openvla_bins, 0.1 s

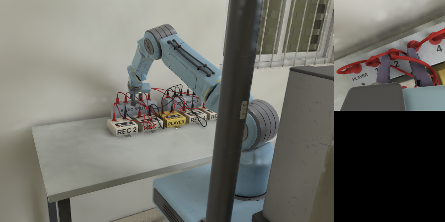R -169 -71 1394, -21 51 84, 95 -8 29, 30. Base. Camera 519, 5 -94 -33

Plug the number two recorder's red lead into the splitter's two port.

128 128 128 128 128 128 108 128 128 128
